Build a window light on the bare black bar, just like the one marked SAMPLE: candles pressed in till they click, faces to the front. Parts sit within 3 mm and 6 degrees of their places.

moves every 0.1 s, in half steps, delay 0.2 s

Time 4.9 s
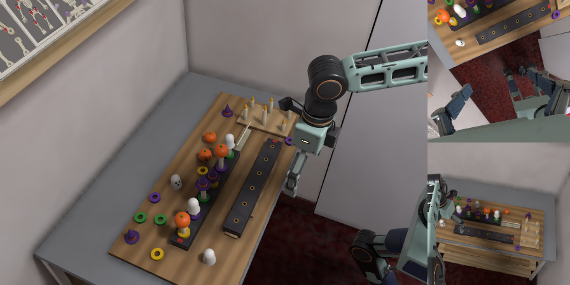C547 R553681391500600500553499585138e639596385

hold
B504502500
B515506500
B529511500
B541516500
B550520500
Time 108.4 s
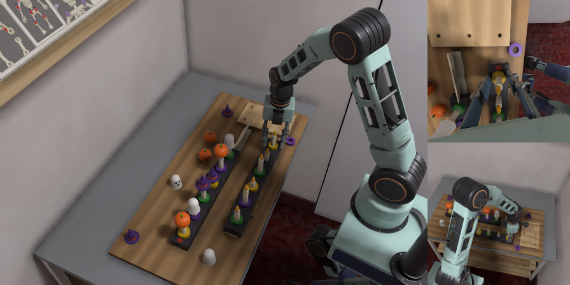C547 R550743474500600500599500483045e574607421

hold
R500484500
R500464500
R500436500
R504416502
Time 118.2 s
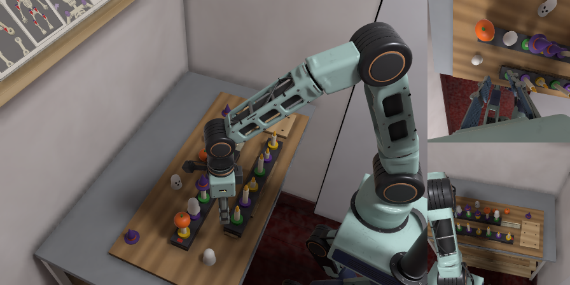C547 R502722385503600501490500600045e571603394

R473562452500490503500e451528479
R486556478
R497540492
R501522502
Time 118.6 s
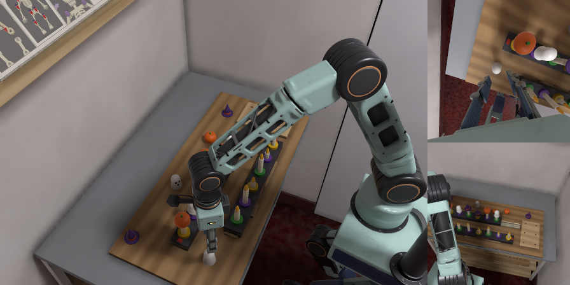C547 R495732372501600501480499598045e561609390

hold
hold
hold
hold
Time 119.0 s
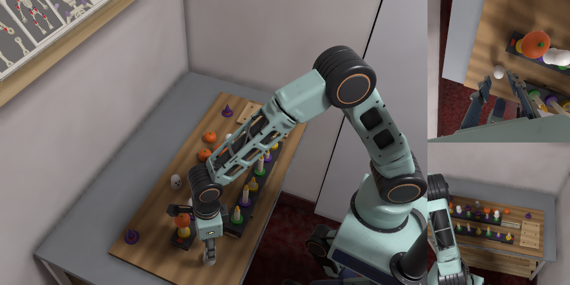C547 R495736372500600500480500598045e560610390

R500510500
R498524501500498500500
R498538501
R500548500
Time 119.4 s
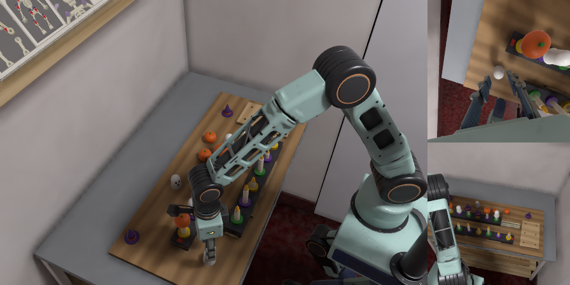C547 R495738372500600500480500598044e559611390

R500542500
R500528500
R500512500
hold
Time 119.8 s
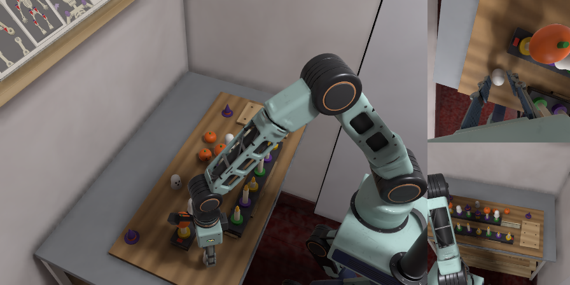C547 R495747372500600500479500598044e554614390

hold
R500500500500498500480
hold
R500500500500500500500
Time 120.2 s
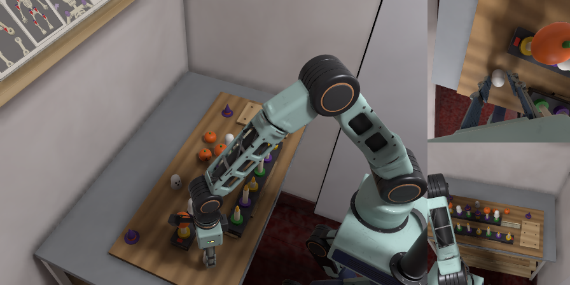C547 R495747372500600500479500598043e554614390

hold
hold
hold
hold
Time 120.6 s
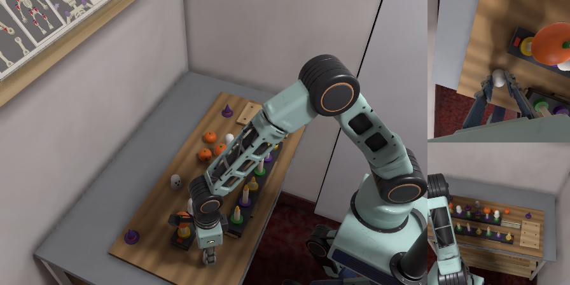C547 R495747372500600500479500598031e554614390

R500500500500500500490
hold
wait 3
R500482500
R501462502
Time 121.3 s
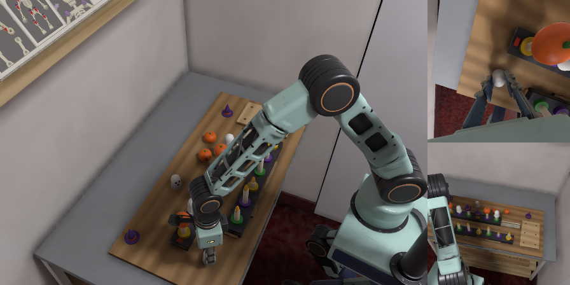C547 R495747372500600500479500598030e554614390

R507432510
R516410521500504500500
R527406535499528498500
R535420546499554498500
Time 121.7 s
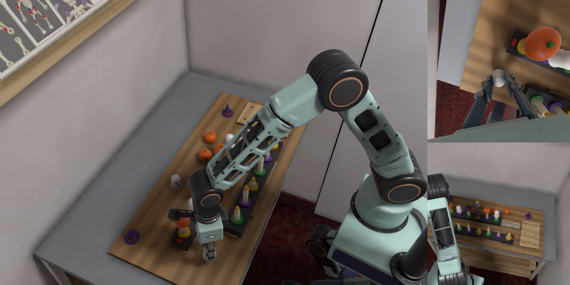C547 R496736373500600500479500598030e563608391

R544434557499570498500
R551444567500576497500
R554450570500578497500
R551458567500574497500
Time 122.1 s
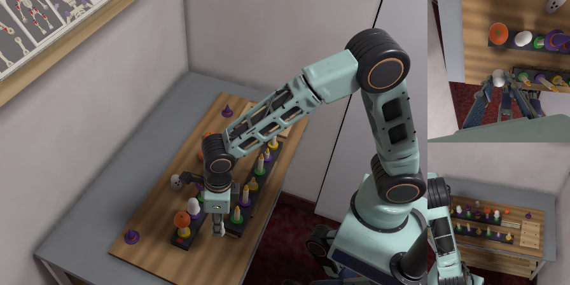C547 R503721382499600500514500599030e575601392

R543480556502558499500
R530506542502536499500
R518528524502518499500
R506534508
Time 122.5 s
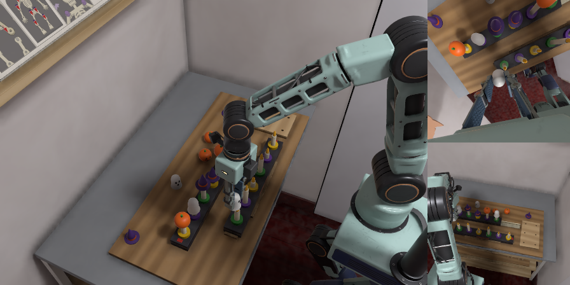C547 R514713397500600500564500577030e590597393

R500524500
hold
hold
hold
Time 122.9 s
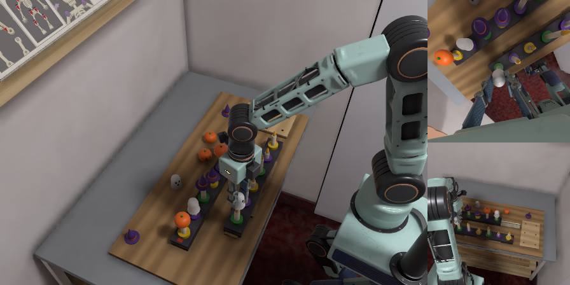C547 R516719399500600500567499574030e587597394

hold
R497512502
R496524505500502500500
R498528504
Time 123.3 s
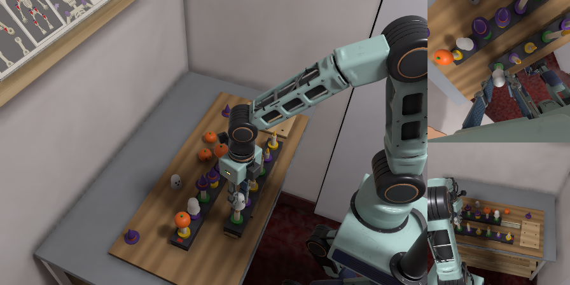C547 R515719399500600500567500574030e587598394

R500524503
R500522500
R500520500500500500510
R500512500
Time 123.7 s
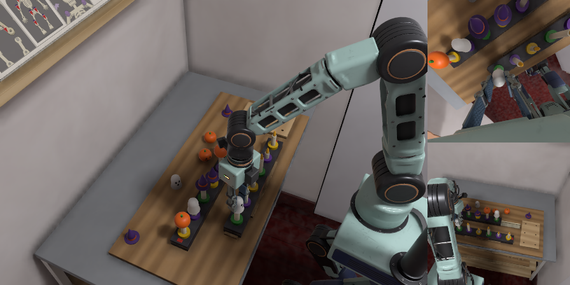C547 R515725400500600500568500573030e583599394

hold
hold
hold
hold
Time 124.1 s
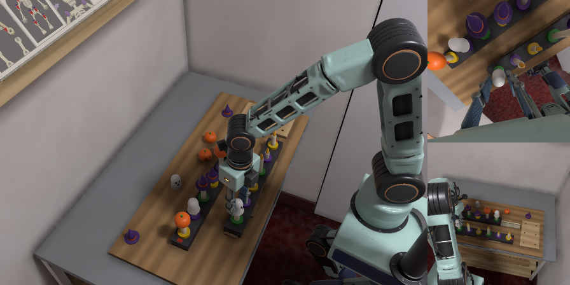C547 R515726400500600500568500573040e582599394

R500484500
R497464500
R486440498
R466428496500498500500
R437444490501494502500
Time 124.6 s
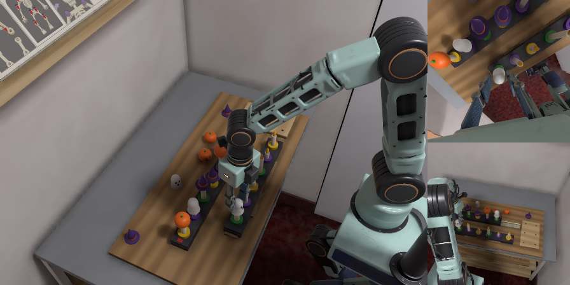C547 R514719400500600500568500573040e586598394

R412474487502490503500
R395500485502488503500
R395516485504486505500
R395522485505486506500
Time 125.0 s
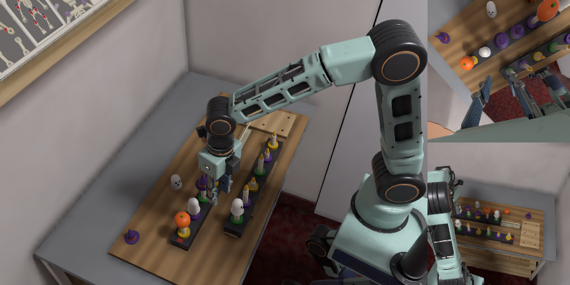C547 R499711398498600501564500577040e581599394

R392522484505486506500
R391522486503486508500
R392520484503488508500
R392520484503488508500
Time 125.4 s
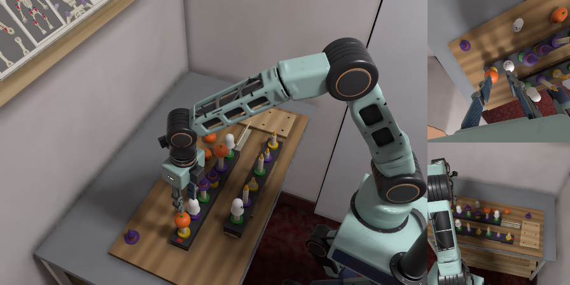C547 R474716394495600504555499584040e558611394

R394522483503486508500
R395524485502486509500
R398528485502486509500
R417548488502490506500
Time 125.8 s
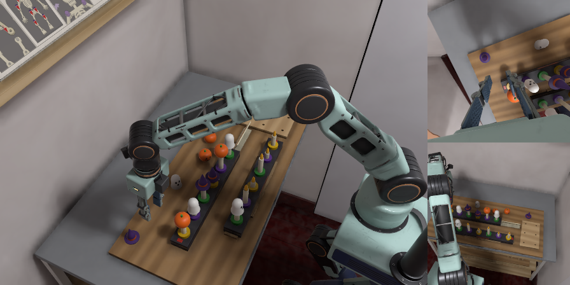C547 R451721391491599505547499588040e542626392

R443564491501494504500
R466562496501496504500
R487546500
R499522498
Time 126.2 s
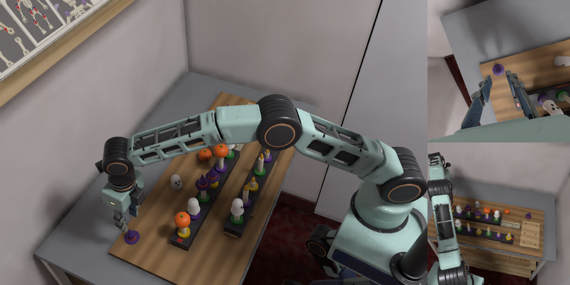C547 R438732389489599506542499591040e531641391

R500508500
hold
hold
hold
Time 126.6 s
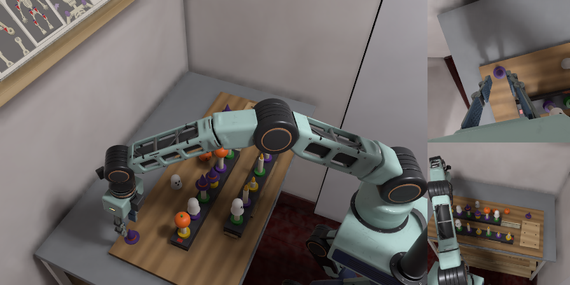C547 R437735389488599506542500591040e531642391

R500512500
R500528503
R500550503
R500562503
R500554500
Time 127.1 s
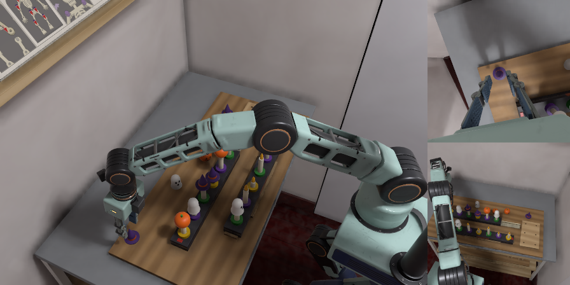C547 R437741389487599506542500591040e530644391

R500534500
R500516500
hold
hold
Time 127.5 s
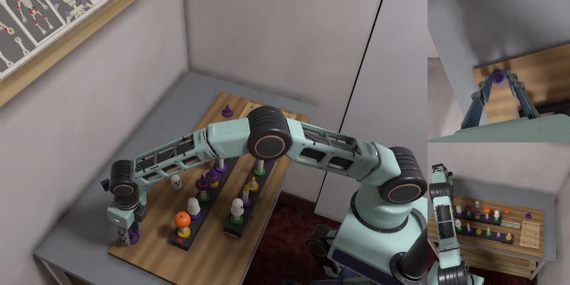C547 R437749389487599506542500591040e528648391

R500498500500500500479
hold
R500500500
hold
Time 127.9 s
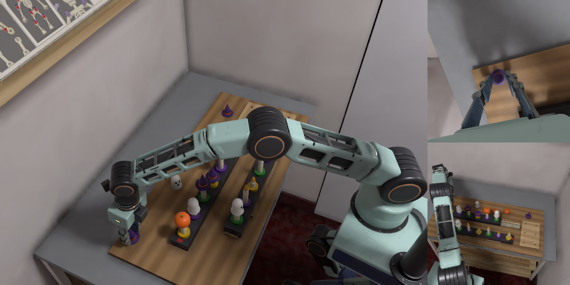C547 R437749389487599506542500591028e528648391

hold
hold
R500500500500500500493
R500500500500500500504
hold
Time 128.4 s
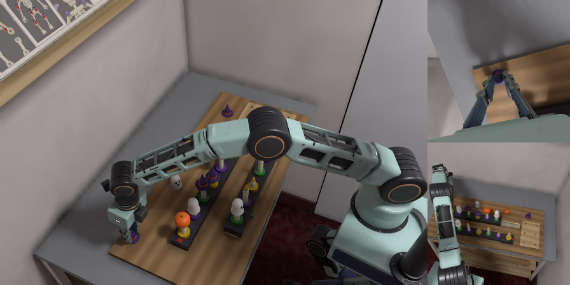C547 R437749389487599506542500591024e528648391

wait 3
Re501500492
Re501498479
Re501500469
Re502500466
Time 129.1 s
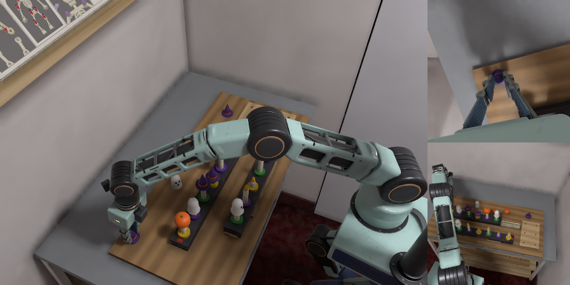C547 R437749389487599506542500591024e528647389

Re501502469
Re501504469
R500488497
R502470499
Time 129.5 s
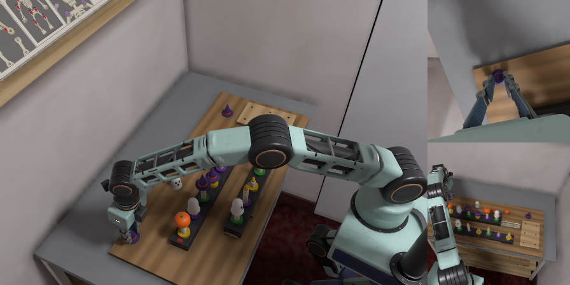C547 R437749389488599506542500591024e528648382

R505438504
R513412507
R531402514
R551406524
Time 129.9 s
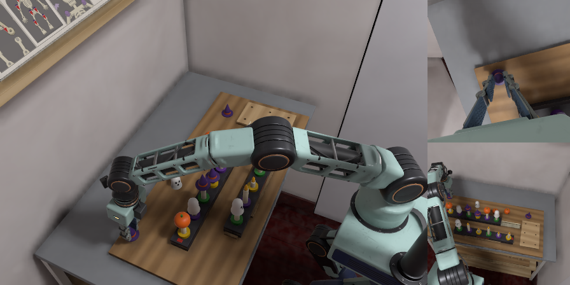C547 R438740389487599506542500591024e532641382

R569420530
R584436537
R592454541
R597464544
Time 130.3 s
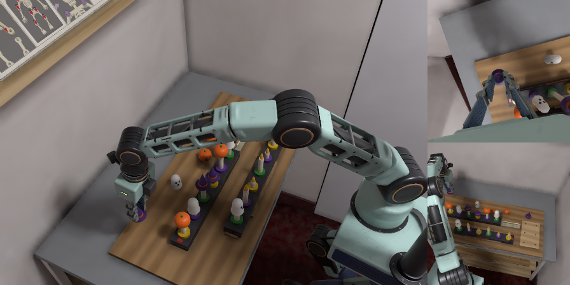C547 R450721395486599506541500591024e545622384

R600470545
R601470543
R601470543
R601470546
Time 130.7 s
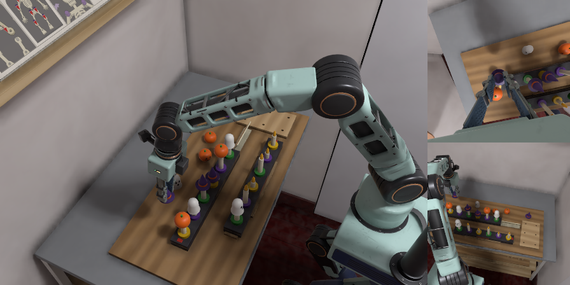C547 R471713404486599506541500591024e563608388

R600470545
R600468545
R600468545
R598470543
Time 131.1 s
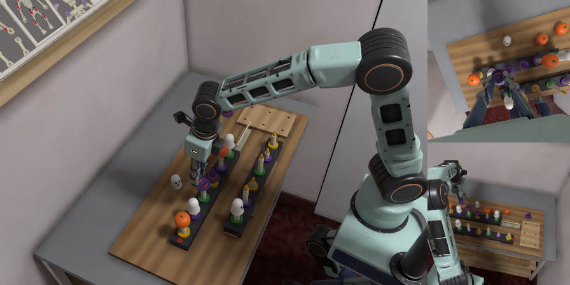C547 R490707412486599506541500591024e578601391

R600478545
R601488546
R593518542
R577554534
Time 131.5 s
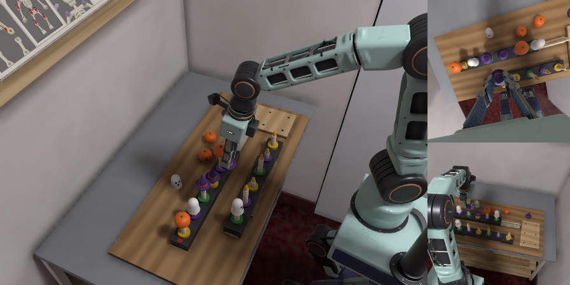C547 R515701423487599506541500591024e603595394

R548584523
R524598512
R508584504500502500500
R501558502
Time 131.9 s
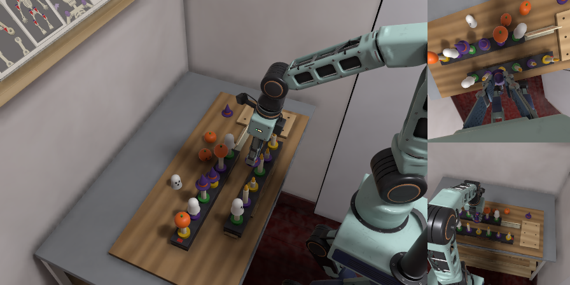C547 R529714429488599506541500591024e602595395

R501532502
hold
hold
hold
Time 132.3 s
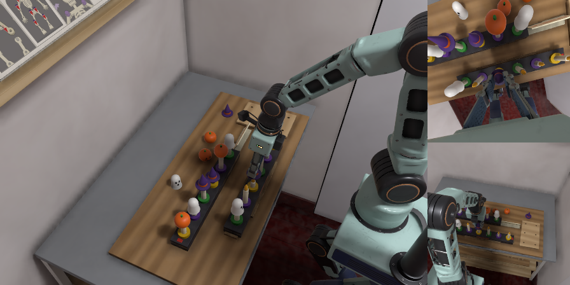C547 R529725430487599506542500591024e595596395

hold
R499512498
R500524497
R500530497
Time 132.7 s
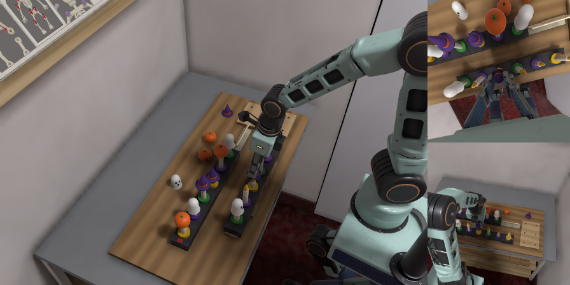C547 R529725430487599506542500591024e595596395

R500526500
R500524500
R500520500500500500511
R500512500
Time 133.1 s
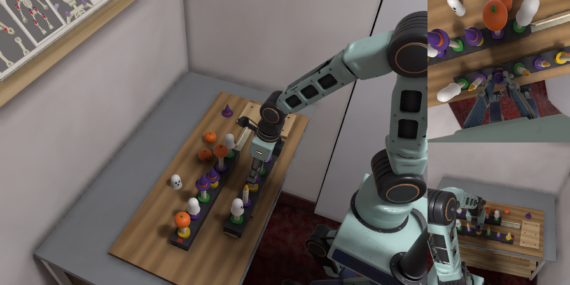C547 R529730429487599506542500591024e591597396

hold
hold
hold
hold
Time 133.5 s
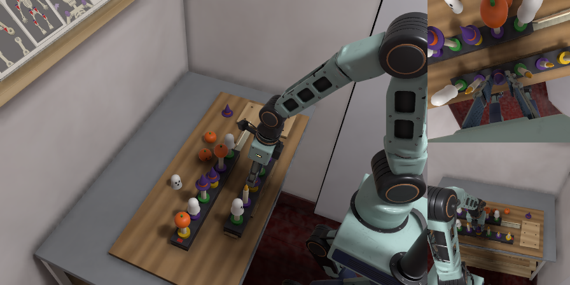C547 R529733429487599505542500591035e588597396

R500484500
R497462500
R487434500
R471416502500500500510
R443424508499506496500
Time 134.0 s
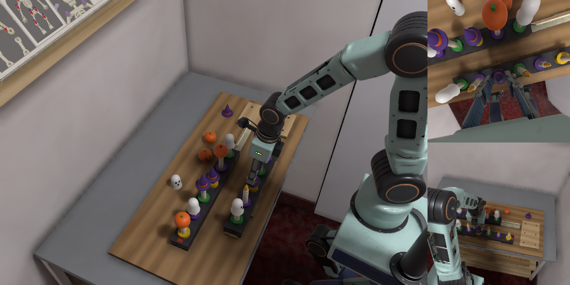C547 R529728429487599506542500591036e594596395

R416446512498512494500
R394476513497514492500
R391496513495514494500e388534498
R388504515495516494500
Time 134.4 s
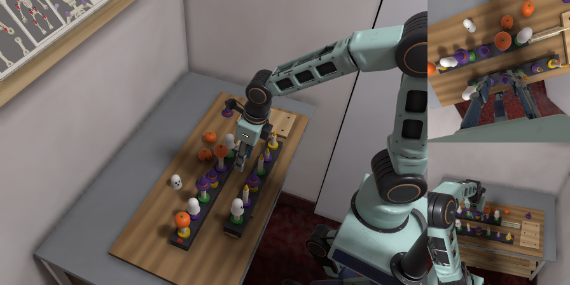C547 R518714431489599506546500589046e592596395

R388504515496516495500
R391506516496516495500
R390512514496516495500
R396530512496516495500
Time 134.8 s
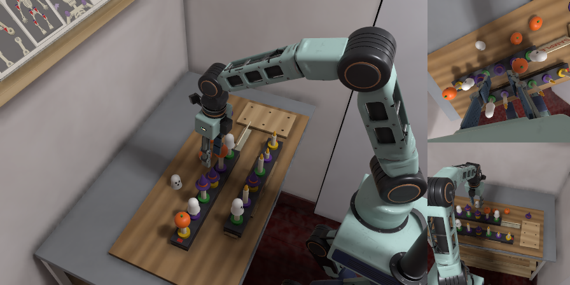C547 R491714434497600503557500582046e562609396

R409550512496514498500
R433576511
R460586508
R482572503
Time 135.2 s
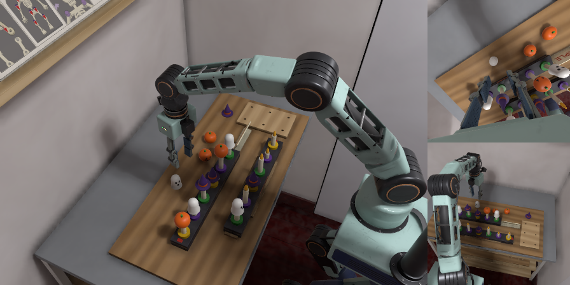C547 R470722437501600500566499575046e543625401

R494548502
R500524500
hold
R500500500
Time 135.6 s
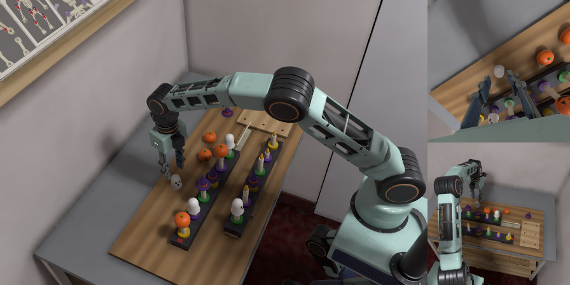C547 R467735438500600500566500575046e539631402

hold
hold
R501510502
R501524502500498500500
R501542502
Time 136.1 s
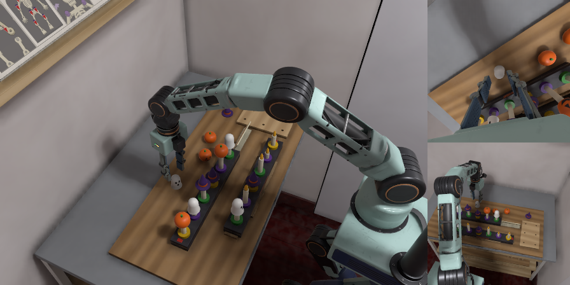C547 R466736438500600500566500575046e539630402

R500550500500498500500
R500542500
R500528500
R500512500
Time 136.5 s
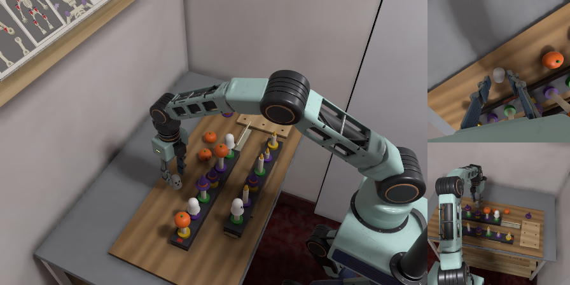C547 R467745438500600500565500576046e536634403

R500504500
hold
R500500500500500500479
hold
hold
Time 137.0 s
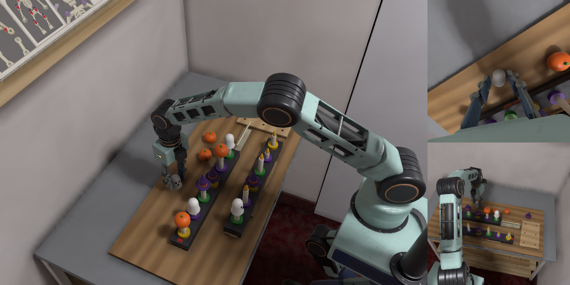C547 R467747438500600500565500576046e536635403

hold
hold
hold
hold
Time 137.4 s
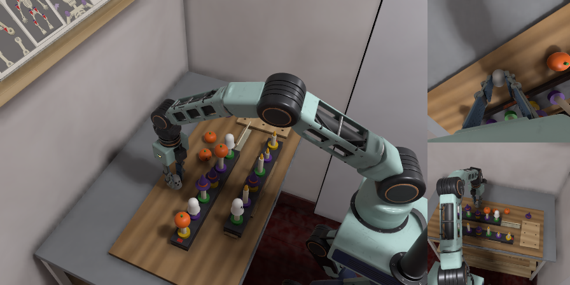C547 R467747438500600500565500576031e536635403

R500500500500500500490
hold
hold
hold
hold
